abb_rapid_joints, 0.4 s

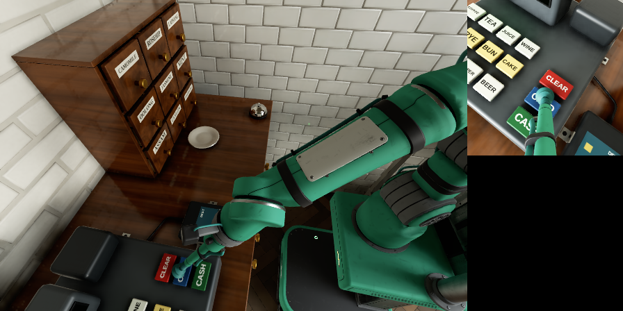R joints -25 -4 26 102 -2 22 150, 622 269 75, 54 27 -79, 67 -71 21, 40. Torso joints 531. Camera 456 354 634, 14 -63 -76, -98 -19 -2
MoveAbsJ [-25.1,-3.9,25.9,102.1,-2.4,21.5,149.9], vmax, fine, tool0;
g_MoveTo 40.0;
Set_torso [531.3];

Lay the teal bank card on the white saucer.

MoveAbsJ [-20.9,-1.0,18.5,96.6,-11.0,48.6,145.2], vmax, fine, tool0;
